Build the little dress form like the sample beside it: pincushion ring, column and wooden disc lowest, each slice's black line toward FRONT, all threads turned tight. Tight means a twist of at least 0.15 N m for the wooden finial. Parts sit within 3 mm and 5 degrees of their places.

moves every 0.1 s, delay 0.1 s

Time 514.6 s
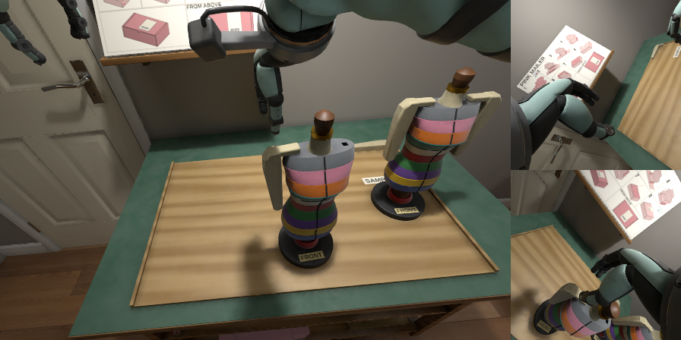C544 R502543322500600501484499599039t513514604i518565605m504565605e574521276 L437519333507598516461517410052t512493604i518428606m503429605e378523268 E518531

hold
R511491499t500496500i500504500m500504500
R522484499
R532480499t500497500e519499493
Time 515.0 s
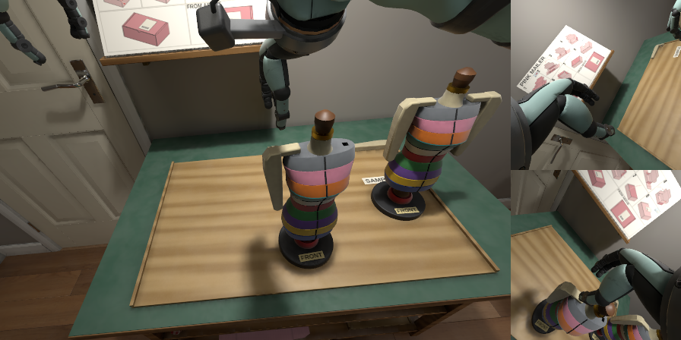C544 R506541323500600501484499599042t513512604i518567605m504567605e576521275 L437519333507598516461518410052t512493604i518428606m503429605e378523268 E518531

R540480499500501500500e523502492
R549486499500502500500e532504487
R555493498500504501500e537506483
R558501498499509502500e539510480
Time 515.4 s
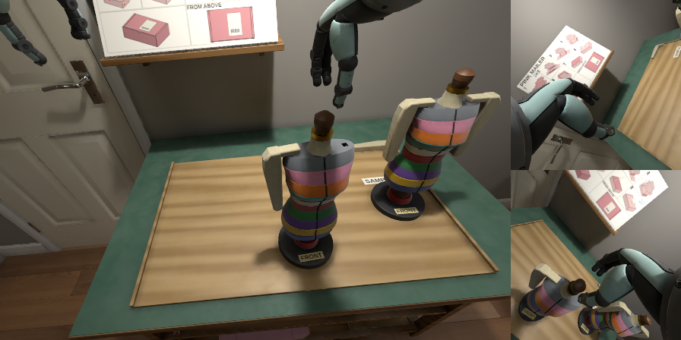C544 R524534323499600502487498599046t513510604i518569605m504569605e587521271 L437519333507598516461518410052t512493604i518428606m503429605e378523268 E518531

R559509498499513503500e537513478
R557515499500514504500
R555519500500515504500
R554523500500516504500
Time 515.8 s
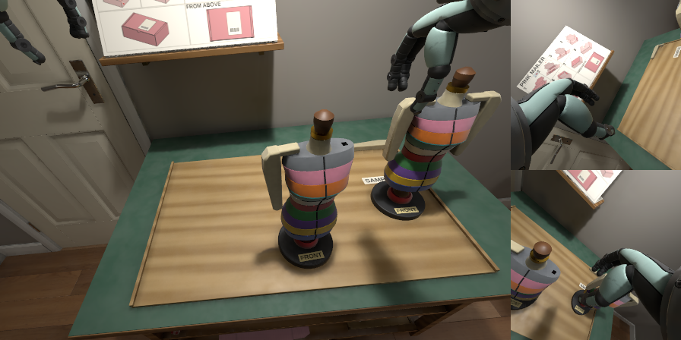C544 R549539323494600502506498600046t513510604i518569605m504569605e604526260 L437518333507598516461518410052t512493604i518428606m503429605e377523268 E518531

R553526501500516504500
R552527502500515504500
R552528503501515504500e520523478
R551529503501515503500e517522479
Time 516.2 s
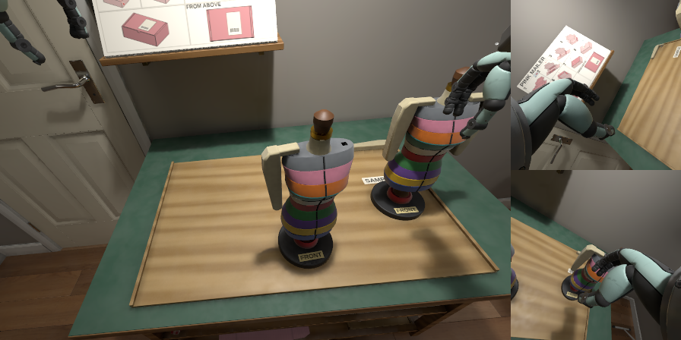C544 R572551324488599504529499596046t513510604i518569605m504569605e616534249 L437518333507598516461518410052t512493604i518428606m503429605e377523268 E518531

R550530504501515503500e515520479
R550530505502515503500e512518481
R549530506502515503500e509519485
R549530506502515503500
